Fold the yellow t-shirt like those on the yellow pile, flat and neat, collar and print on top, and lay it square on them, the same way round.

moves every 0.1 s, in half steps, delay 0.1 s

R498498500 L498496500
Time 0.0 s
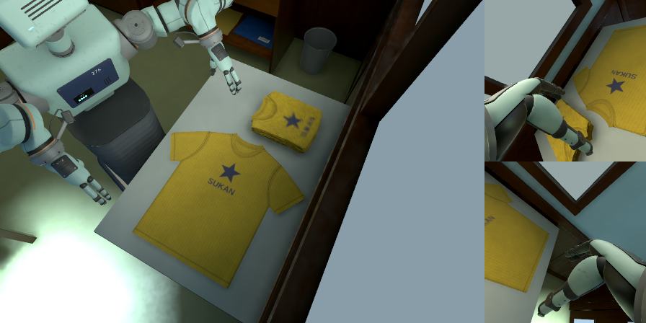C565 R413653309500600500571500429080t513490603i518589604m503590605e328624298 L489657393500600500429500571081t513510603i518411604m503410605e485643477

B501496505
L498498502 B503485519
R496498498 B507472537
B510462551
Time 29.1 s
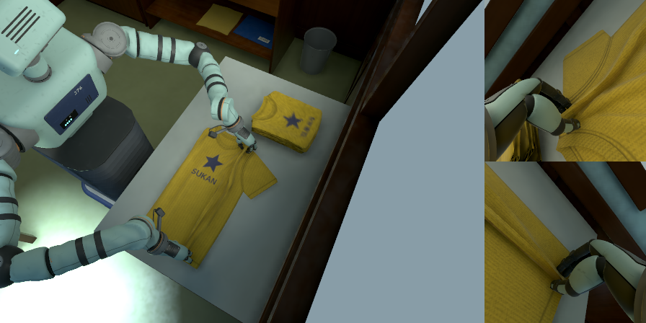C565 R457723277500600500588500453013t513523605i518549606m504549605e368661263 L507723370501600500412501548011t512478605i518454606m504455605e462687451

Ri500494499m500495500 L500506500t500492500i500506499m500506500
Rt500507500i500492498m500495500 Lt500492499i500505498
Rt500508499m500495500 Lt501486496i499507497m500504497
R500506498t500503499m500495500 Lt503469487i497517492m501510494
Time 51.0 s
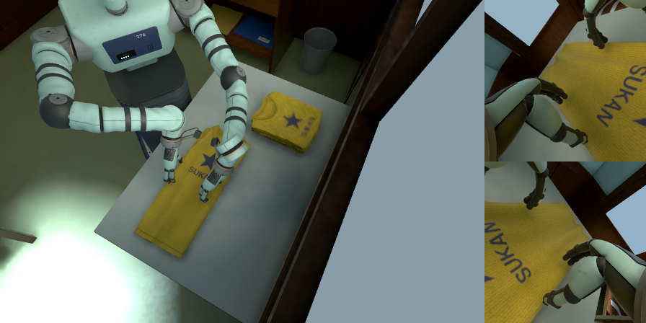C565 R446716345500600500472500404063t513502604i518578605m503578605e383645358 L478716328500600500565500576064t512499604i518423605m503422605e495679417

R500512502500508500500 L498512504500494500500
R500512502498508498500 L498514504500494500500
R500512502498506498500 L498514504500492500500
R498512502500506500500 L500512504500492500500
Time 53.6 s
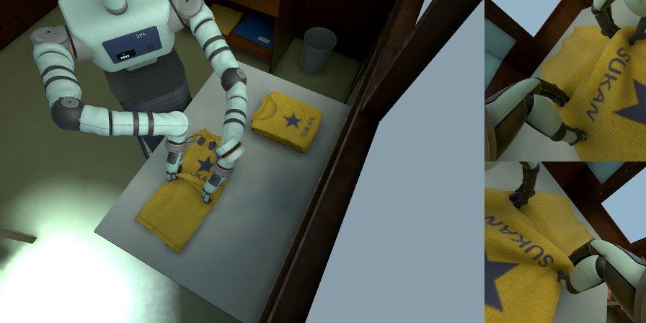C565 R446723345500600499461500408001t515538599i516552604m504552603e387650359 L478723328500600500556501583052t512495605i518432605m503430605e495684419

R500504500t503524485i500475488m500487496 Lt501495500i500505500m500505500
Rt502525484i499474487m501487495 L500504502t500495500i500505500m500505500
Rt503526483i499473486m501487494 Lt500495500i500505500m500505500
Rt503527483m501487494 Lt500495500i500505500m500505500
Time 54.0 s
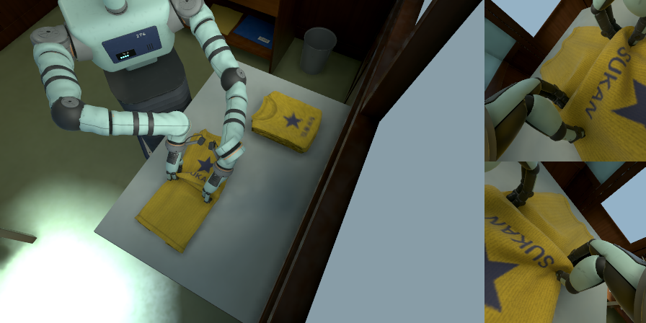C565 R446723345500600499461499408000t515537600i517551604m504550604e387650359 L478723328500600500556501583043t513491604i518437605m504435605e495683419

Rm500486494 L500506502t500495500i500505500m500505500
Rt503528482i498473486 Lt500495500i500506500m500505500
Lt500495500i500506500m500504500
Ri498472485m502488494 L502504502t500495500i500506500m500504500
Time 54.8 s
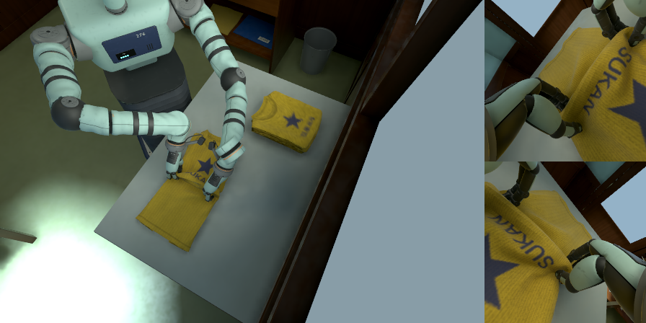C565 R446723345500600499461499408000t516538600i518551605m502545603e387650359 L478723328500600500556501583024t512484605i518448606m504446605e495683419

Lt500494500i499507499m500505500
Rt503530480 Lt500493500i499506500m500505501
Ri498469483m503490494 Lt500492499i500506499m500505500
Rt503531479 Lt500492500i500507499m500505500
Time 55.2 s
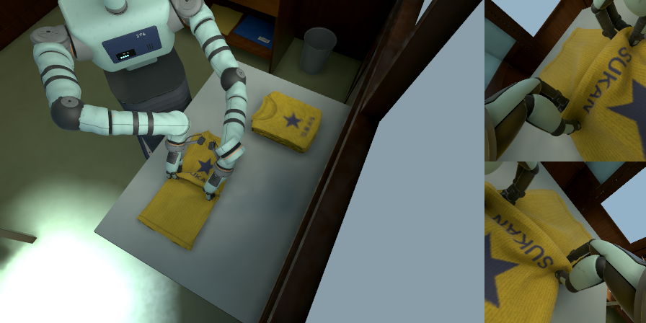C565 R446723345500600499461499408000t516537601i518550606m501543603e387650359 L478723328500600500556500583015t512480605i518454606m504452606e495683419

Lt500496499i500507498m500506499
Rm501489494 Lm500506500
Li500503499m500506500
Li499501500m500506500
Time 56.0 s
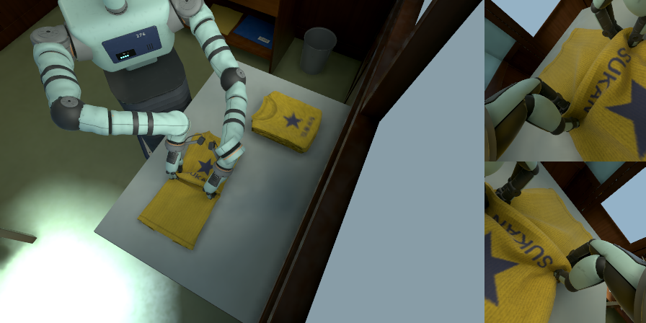C565 R446723345500600499461499408000t519537601i518550606m507544604e387650359 L478723328500600500556500583004t513476605i517460605m503459605e495683419

L500504502t506456474m502514491
Lm502515491
Lt506456474
L500506502t506455474i495528481m502516491
R500506502 Lt506455473m502516490
Li495528480m502517490
Lt506454473
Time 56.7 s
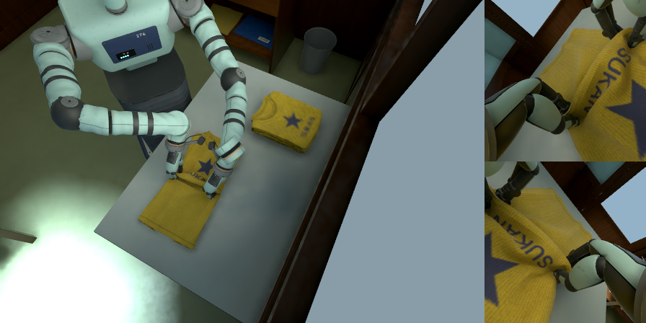C565 R446723345500600499461499408000t519537601i518550606m507544604e387650359 L477723328500600500556500583003t513475605i518460605m503460605e495683419

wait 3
L500504504
hold
L502506502t506454472
R498504500
hold
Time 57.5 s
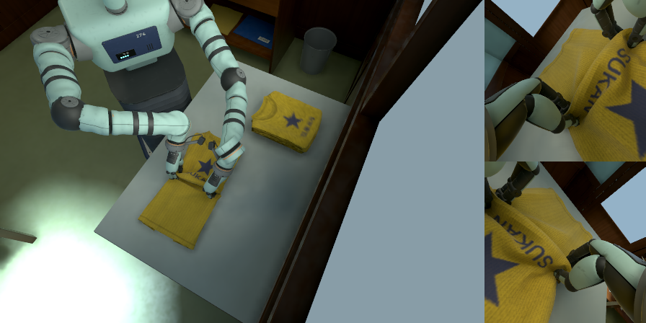C565 R446723345500600499461499408000t519537601i518550606m507543604e387650359 L477723328500600500556500583002t513475605i518460605m503460606e495683419

hold
R500506502
L500504502
R498506500
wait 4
Rt499527484i498473486m498491494 Lt505459477i496524485m502512492
Rt496505498i499493497m498505500 Lt502480493i499503498m500493499
Rt494475504i500518500m499524502 Lt500512500i500475502m500474501
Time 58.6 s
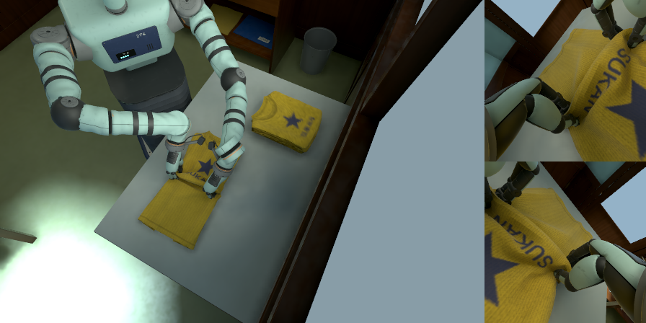C565 R446723345501600499461499408000t519537601i518551606m507544604e387650359 L477723328500600500556500583003t513475605i518460605m503460606e495683419

Rt494464503i500525499m499529502 Lt500524500i500466501m500465500
R498504500t495462501i500529499m497530500 L500504502t499529499i499467498m501468499
Rt497470497i499524498m496524498 Lt500525497i499471495m502474497
Rt498480496i499516497m496518497 Lt500517497i499481495m502483497
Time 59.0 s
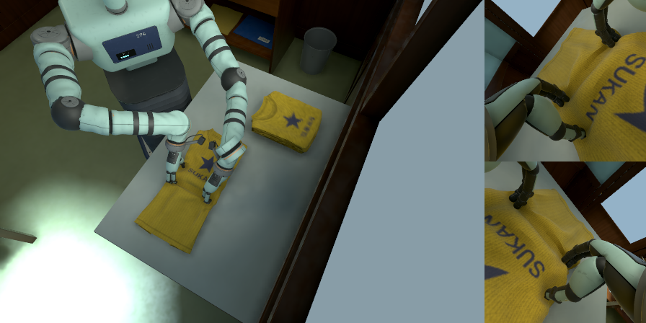C565 R446723345500600499461499408059t513503605i518576605m504574605e387650359 L478723328500600500556500583058t513497605i518426606m503426605e495683419

Rt500488497 Lt501511497i499488496m501488497
Rt501508502i500495501m501497501 Lt502506498i500502501m500493499
Rt502527503i500481503m502486502 Lt500492502i501513504m499503502
R498500502t502542499i500471501m502481501 L498500502t499481503i501519504m499510503
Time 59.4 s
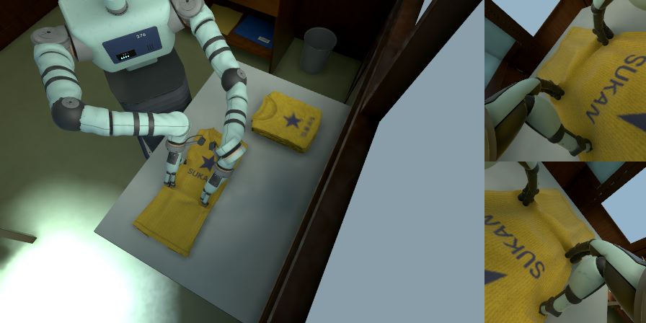C565 R446723345500600499461500408076t512494603i517583604m502583604e387650359 L478723328500600500556500583081t514508602i517414603m505414602e495684419

R498504502t503543493i500470498m501483499 L498502502t500473502i500521501m499513502
Rt502528493m500488499 Lt501473500i500518500m499511501
Ri500484496m500486499 Lt501483498i500512499m500509500
Rt500499501i500493499 Lt501489498i500510499m500511500
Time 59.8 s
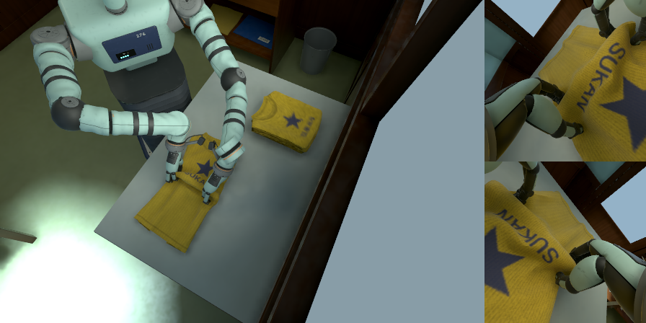C565 R446723345500600499461499408009t514536600i517555604m503562604e387650359 L477723328500600500556500583039t513483605i517436605m504428605e495683419

Rt499494503i500497500 L500504502t500495499m500509500
Rt499494503m500497501 Lt500499500
Rt499495502 L500502504t500501500m500504500
R500502502t499496501i500499501m500498501 Li500501500
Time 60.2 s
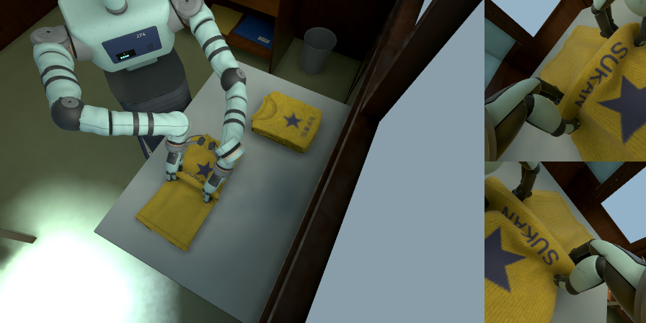C565 R446723345500600499461499408009t514531603i518552604m503554604e387650359 L477723328500600500556500583025t513478604i517443604m504437604e495684419

Ri500500501 Lt500502501
Rt500497501 Lm500501501
Lt500502501
hold
Rt500498500 Lm500502500
hold
hold
Rt500499501i500501501
R498502502
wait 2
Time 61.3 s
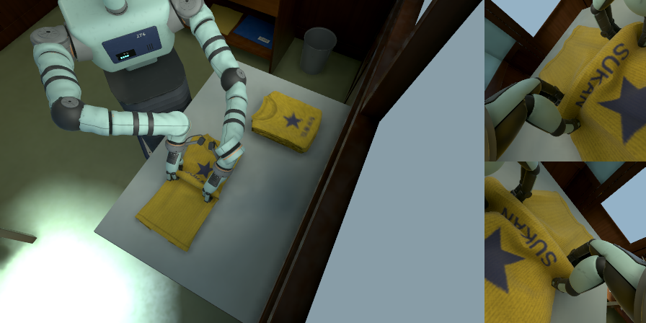C565 R446723345500600499461499408013t513526604i517551605m503553605e387650359 L477723328500600500556500583024t513479604i517444605m504440605e495684419

Rm500499500
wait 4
Rm500499500
hold
hold
Rt500497501i500503501m500501501 Lt499504501i500498502m500499501
Rt499485502i500516503m500514503 Lt499514502i500487503m500489502
Rt499470500i500531501m500530501 Lt499526500i500473501m500476501
R498506500t500468498i500535498m500534499 Lt500528498i500471498m500474500
Rt501473496i500531495m500528497 L500506500t501524496i500476495m500477498
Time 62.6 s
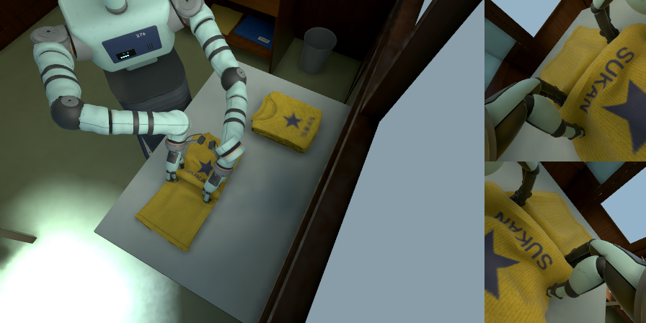C565 R446723346500600499462499408052t512506606i517570608m503572607e387650359 L478723328500600499556501583059t512496606i517425608m504424606e495683419

Rt501487497i500521493m501520496 Lt501517495i501485494m500484497
Rt500494498i500513495m501513497 Lt501511496i501490496m500489498
Ri501505498 Li500499499
Ri500495502m500503499 Lt500502499i500503501
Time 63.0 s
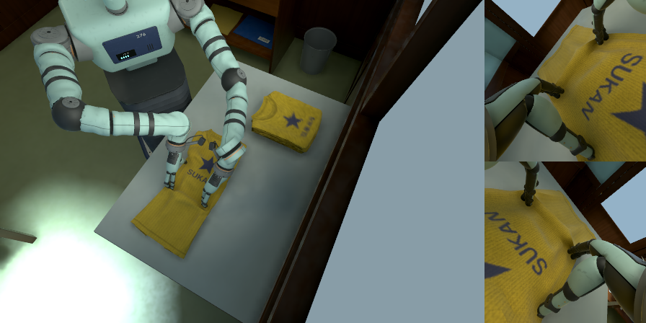C565 R446724345500600499461499408080t513488603i518597600m504596603e387650359 L478723328499600500556501583081t513516601i518406602m504406604e495684419

Ri500492504m499500500 Lt500499500m499499500
Ri500493503m500498501 Lt500498500i500503501m499500500
Rt501500500i500495502m500497501 Lt500497501i500502501m499501501
Rt500501500i500495502m500496501 Lt499496502m500502501
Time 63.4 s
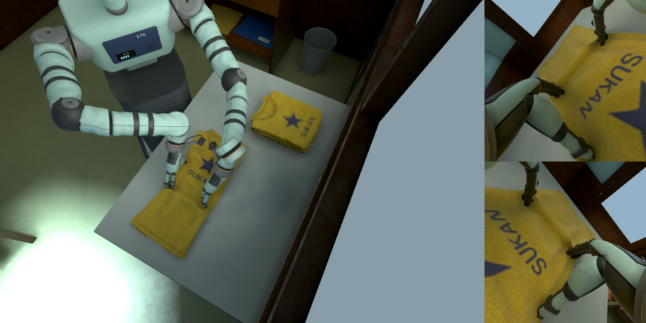C565 R446724345500600499461500408080t513487602i518592603m504596603e387650359 L478723328499600500556501583081t513516601i518410604m503405604e495684419

Ri500495502m500495501 Lt499496502m500503501
Ri500495502m500495502 Lt500495502i500502501m500504501
Rt500501501m500495502 Lm500505501
R500500502 Lt500496501m500505501
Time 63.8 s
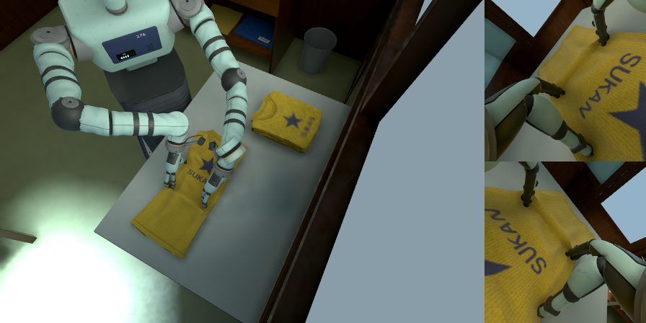C565 R446724345500600499461499408080t513488602i518589604m504593605e387650359 L478723328499600500556501583081t513512603i518411604m503406604e495684419

R500500502m500495501 Lm500505501
Lm500505502
Lm500505502
R498500502 Lt500498501i500499500m500506502
R498498502 L500500504t500498501m500506501
Ri500499500m500496500 Lt500497501
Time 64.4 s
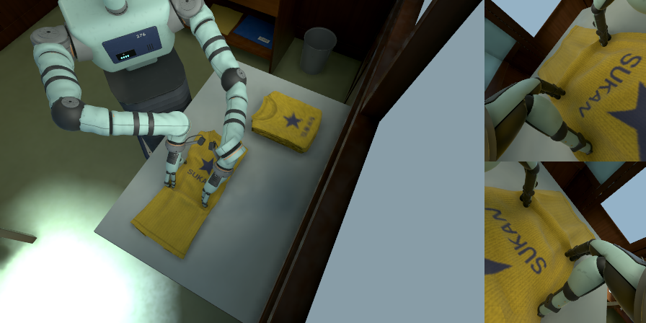C565 R446723345500600499461499408080t513489603i518588605m504590605e387650359 L478723328499600499556501583081t513510603i518412605m503409605e495684419

R500500502
Lt500498500
Ri500502500m500499501 Lm501505501
Ri500503499m500500501 L498500502t500499500
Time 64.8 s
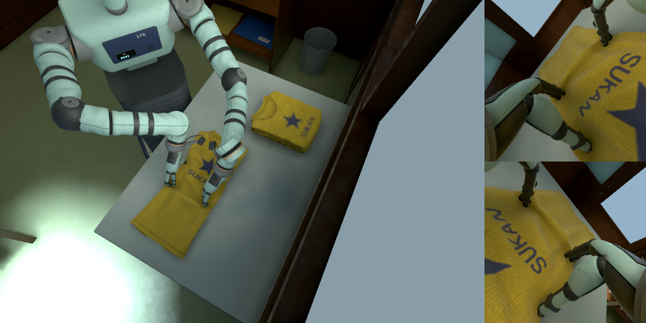C565 R446723345500600499461499408080t513489603i518586605m504587605e387650359 L478723328499600499556501583081t513508604i518412605m503410605e495684419

L498498502
Ri500502499m499500500
R498498500 Lm500503501
Lm500502500
R498500500i500501500m500501500 Lt500500499
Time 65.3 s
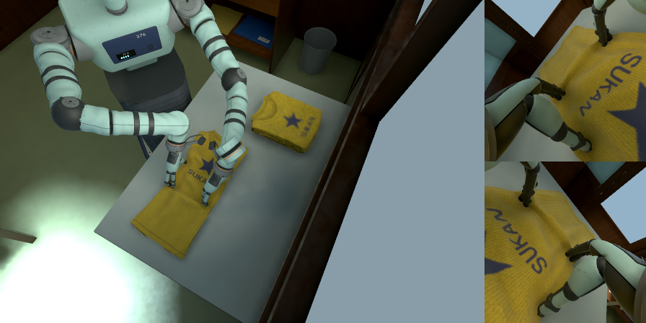C565 R446723345500600499461499408080t513489603i518589604m503588605e387650359 L478723328499600500556501583081t513508604i518412605m504412606e495684419

Lm500501500
Lt500499499
Lt500499500
Rm501501500 Lt500501501m500501500
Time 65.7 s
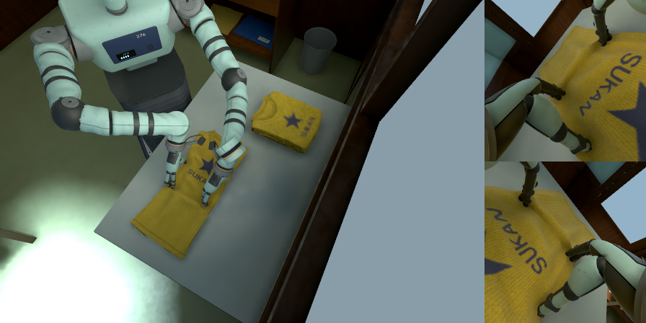C565 R446723345500600499462499408080t513489603i518590604m503589605e387650359 L478723328500600500556501583081t513507603i518412605m504412605e495684419

R498502500 Lt500502501
Lt500503500m499500500
hold
Ri500499500
hold
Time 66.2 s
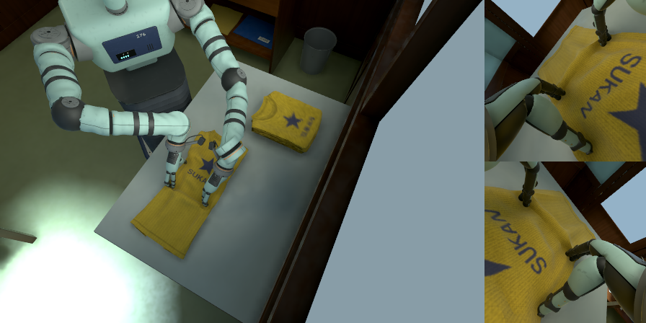C565 R446723345500600499461499408080t513489603i518590604m504590605e387650359 L478723328500600500556500583081t513510603i518412605m503411605e495684419

Rm500501501 Lm500500501
R500500502
Lm500499500
R498500500
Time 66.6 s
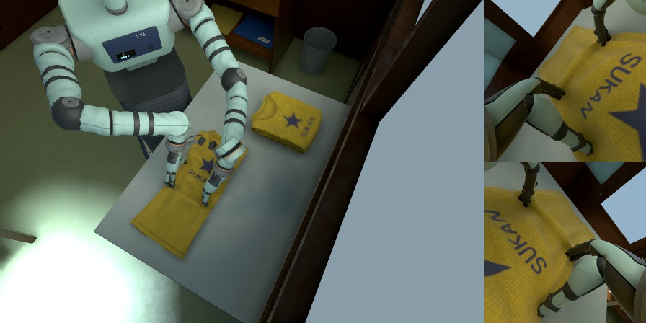C565 R446723345500600499461499408080t513489603i518589604m503590606e387650359 L478723328500600500557500582081t513511603i518412605m503411606e495684419

hold
Ri500498500
Ri500497501
Ri500496501m500499500
R498498500i500495501
Ri500495501m500500499
Ri500495501
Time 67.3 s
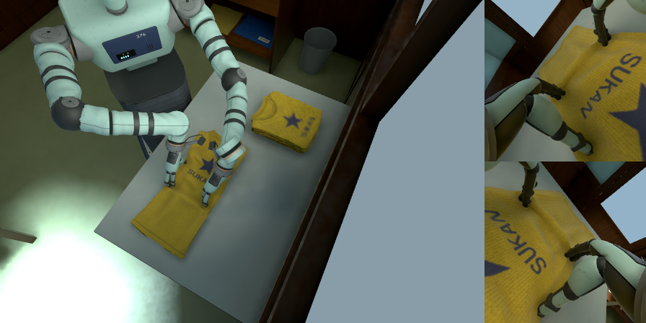C565 R446723345500600499461499408080t513489603i518585605m503590606e387650359 L478723328500600500556500583081t513511603i518412605m503411605e495684419

R500500502i500495501
Ri500494502
Ri500493502
R498500500
Ri500493501
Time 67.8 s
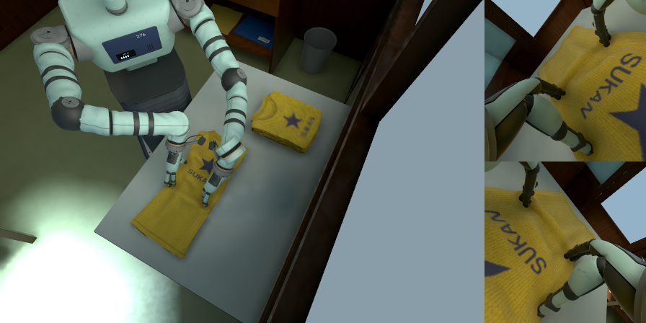C565 R446723345500600499461499408080t513489603i518582606m503590605e387650359 L478723328500600500556500583081t513511603i518412605m503410605e495684419

R498500502
Rm500500501
hold
R498498502
Lm500499500
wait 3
Ri499496501m500501499
R500498500 Lm500499501
hold
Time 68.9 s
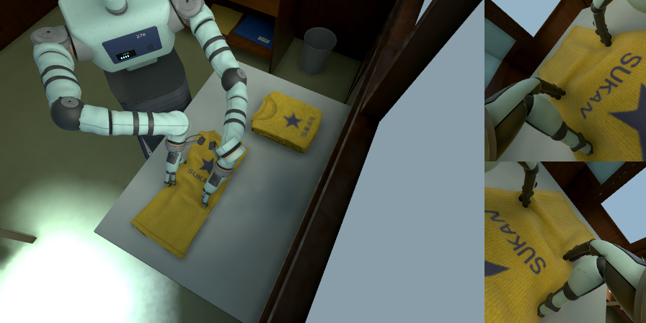C565 R446723345500600499462499408080t513489603i517579606m504589606e387650359 L478723328500600500556500583081t513511603i518412605m503410605e495684419

R498498502
Ri500498500
Lm500501500
Ri501499500
Ri501500500
hold
R500500500
hold
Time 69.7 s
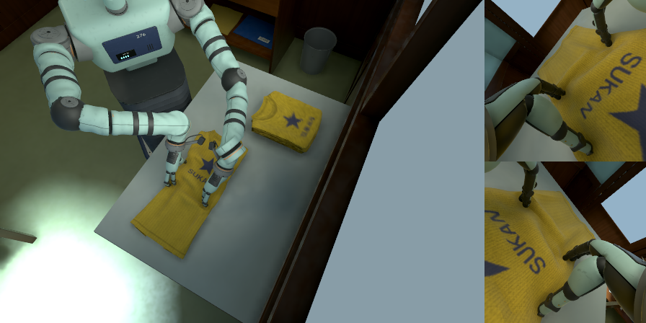C565 R446723345500600499462500408080t513489603i517579606m504590605e387649359 L478723328500600500556501583081t513511603i518412605m503410606e495684419

Ri500501500 Lm500501499
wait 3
Lm500501501
hold
Ri500501499 Li500498499
hold
hold
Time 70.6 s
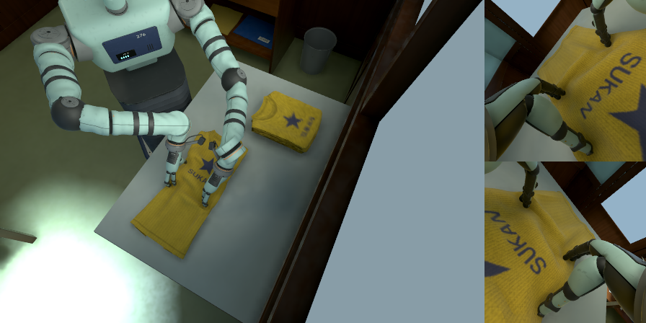C565 R446723345500600499462499408080t513489603i517580606m503590605e387650359 L478723328500600500556500583081t513511603i518412605m503410605e495684419

Ri500501500 Li500498499
Ri500500501m500500501 Lm501502501
Ri500499501 Li500497499
Rm500499500 Li500496498
Rm500499500
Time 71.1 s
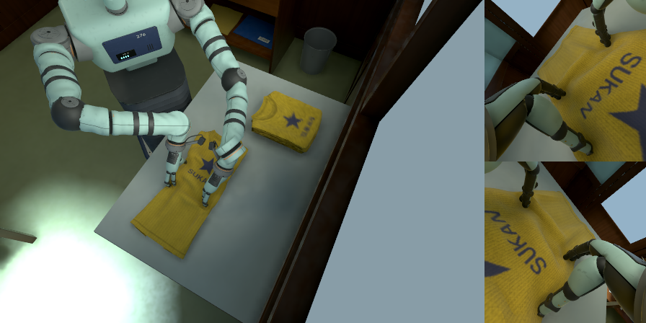C565 R446723345500600499462500408080t513489603i517580606m503590605e387650359 L478723328500600500556500583081t513511603i518413605m504410605e495684419

Li500498499
Lm500502500
Ri501500500 Li500498499
hold
Ri501501500
Li501496498
hold
Ri500501499 Li501495498
Li500495498
Li500495498
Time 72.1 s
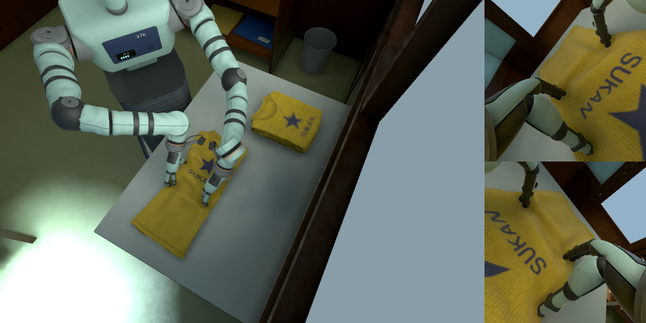C565 R446723345500600499462499408080t513489603i518581606m503590605e387650359 L478723328500600500556500583081t513511603i518413605m504411605e495684419

R498498502 Li500495498m500501501
Li500498499
Rt500502501i499497502m500498500 Lt500493501i500503501m500503500
R498492500t500505502i500494501m500495500 L498492502t500490502i500506501m500505500
R498486500i500497499 L498486502i500504500
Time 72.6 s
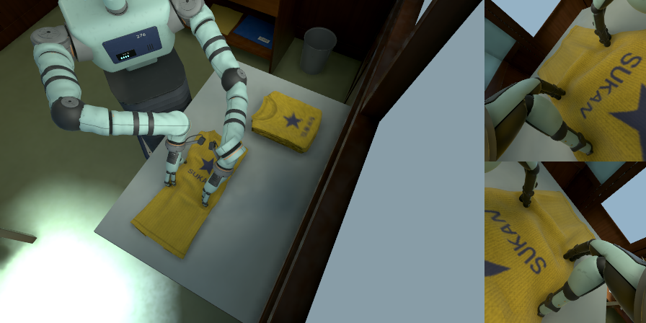C565 R446723345500600499462500408080t513490603i518581606m503589605e387650359 L478723328500600500556501583081t513509603i518413605m504411605e495684419

R498478500t500505501i500501499m500495500 L498478504500500498500t500493500m500505500
R498472500t500505500i500500499m500495500 L499472506i500499499m500505500
R496474498500498500500t500504500i500497500m500495500 L499472508t499496500i500497499m500505500
R495478494t500504500m500495500 L499476510t499494500i500497498m500505500
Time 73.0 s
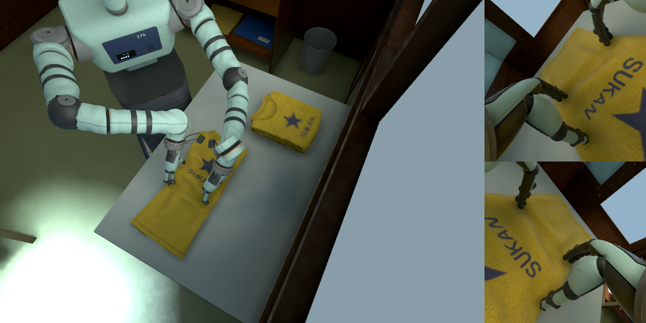C565 R446719345500600500462500408071t513496605i518578606m504583605e386647359 L478719328501600500557500582068t513499604i517420607m504417605e496682419

R494482483t500504500i500496500m500495500 L500482518t500494500i500492498m500505500
R491484469502498500500t500504500m500495500 L501484528m500505500
R489484455t500503500i500497500m500495500 L502484538t500496500m500505500
R486484445500498500500t500503500i500496500m500495500 L501484548t500496500m500505500
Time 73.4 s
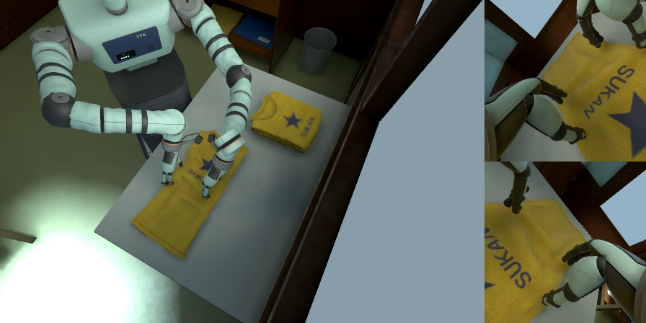C565 R445715341500600500463501407060t513502605i518573606m504576605e383644358 L478715332501600500556500583061t513493604i517415606m504423605e500682422

R486488441t500503500m500495500 L504488554502500500500t500496500m500505500
R485490437498498500500t500503500i500496500m500495500 L504490556t500496500m500505500
R485492437t499503500i500496500m500495500 L502492556t500496500m500505500
R488494441500498500500t499504500i500496500m500495500 L502494552m500505500
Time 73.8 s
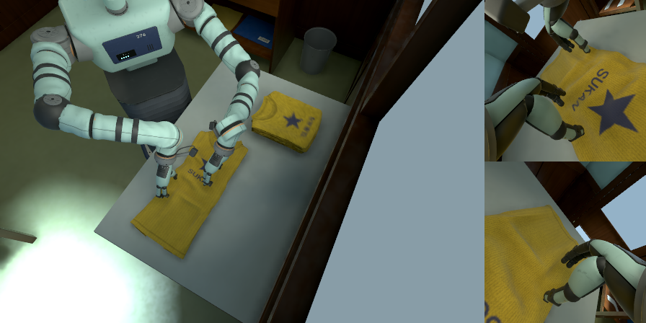C565 R442713327500600501464501407052t513505605i518569606m504570605e380644357 L479713343501600500556500583055t513489604i518413605m504430605e509685431

R488496443i500495500m500495500 L503496550t500497500m500505500
R488496445t500504500i500495500m500495500 L503498548m500505500
R488498447i500494500m500495500 L503500548502498502500t500497500m500505500
R488502447498500498500t500504500i500494500m500495500 L503500548m500505500
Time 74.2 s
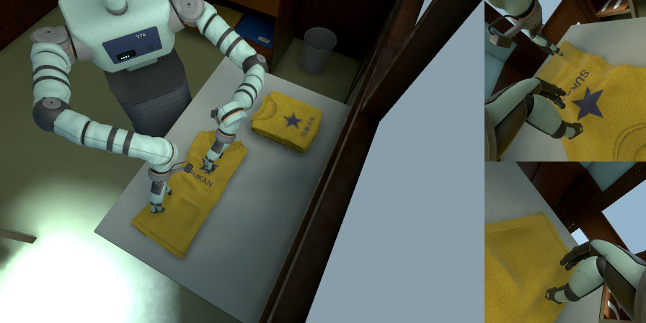C565 R440713314499600501465501406042t512509605i518563606m504564605e378646356 L480713354501600500556500583048t513485604i518413605m504436605e515687440

R490502447t500505500i500494500m500495500 L501502548500498500500t500497500m500505500
R491502449t500505500i500494500m500495500 L501504546500498500500m500505500
R491504455t500505500i500493500m500495500 L502504542t500497500m500505500
R492506461t500506500i500493500m500495500 L502504538502498500500t500497500m500505500
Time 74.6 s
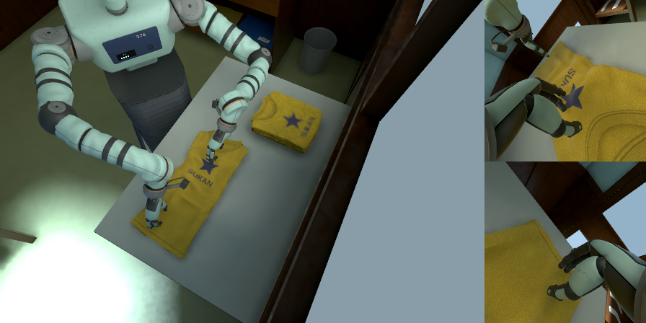C565 R438714302500600501465501406030t513514605i518556606m504558605e380650356 L481714364501600500555500584042t513483605i518413605m504442605e520688449

R493508471t500506500i500493500m500495500 L501506530t500497500m500505500
R494508481t500506500i500493500m500495500 L500508522t500497500m500505500
R495510487t500506500i500493500m500495500 L500512516t500497500m500505500
R495516492t500506500i500494499m500495500 L499516514t500497500m500505500
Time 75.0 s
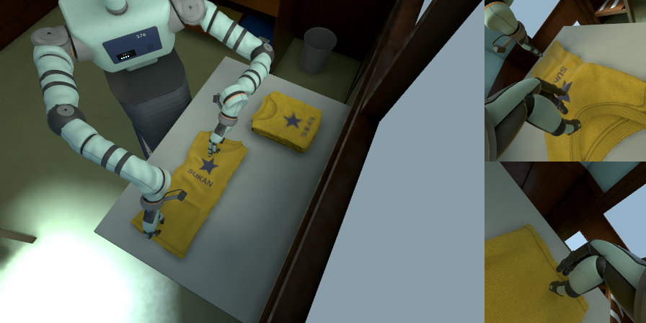C565 R437716295500600501465501406016t513520605i518548606m504552605e382654357 L481716370501600500554499584036t513479605i518413605m504448605e522688455

R496516496t500507500m500494500 L499516508t500497500m499505500
R498510498t500507500m500494500 L498512504t500497500m499506500
R498504502t500507500m500495500 Lt500497500m500505500
Rt500507499 Lt500497500
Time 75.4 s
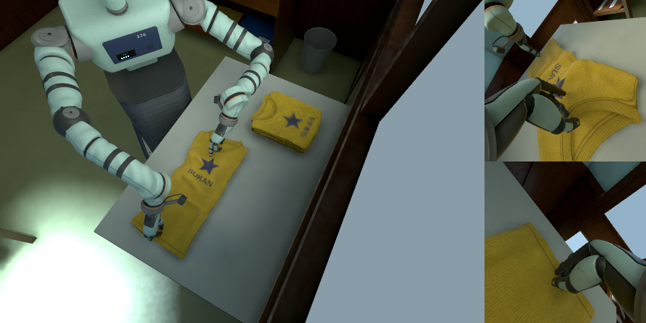C565 R436720293500600501465501406002t513528605i518542605m504545606e384658358 L482720372501600500554499584030t513476605i518413605m503455606e522690457

Rt500507499 Lt499496500
R496496502t501515494i499491496m500495497
Rt504529485i498480490m501490494 Lt500496500
Rt504525487i498482491m501491495 Lt500496500
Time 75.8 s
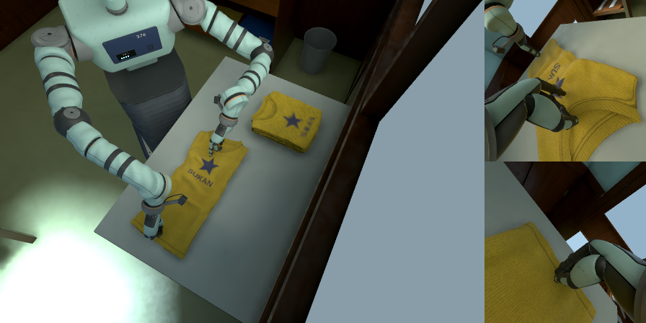C565 R436720293500600500465500406000t512535604i518542605m504541605e384658358 L482720372501600501554499584024t513472605i518413605m504458606e522691457

R496498504t503514493i499488495m501496498 L498498500t500496500
R494496505t502504498i500495498m501500500 Lt500496500
R494496505t501498500i501499500m501502501 Lt500496500
Rt501499500 L498496500t500496500
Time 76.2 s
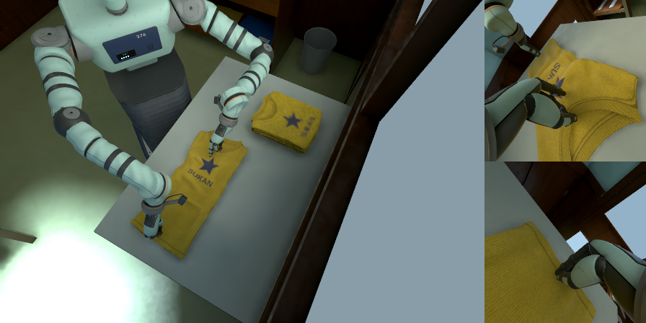C565 R436720293500600500465500406000t511538603i517542605m503540604e384658357 L482720372501600501554499584020t513467605i518413605m504458606e522691457

Lt501487494i500510502m500505497
Ri500498499 Lt500499500i500501501m500501500
Lt500500501i500503500
Ri500499500 Lt499503502i500501499
